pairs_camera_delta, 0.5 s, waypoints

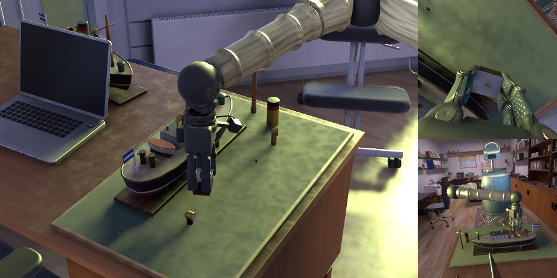R -15 80 1353, 2 82 57, -17 56 -81, 48. Camera 1657, -2 -83 -56

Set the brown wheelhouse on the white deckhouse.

position x=-3 y=-117 z=-11 rotation rx=+0.4 ry=+24.6 rz=+16.9 grip=-10
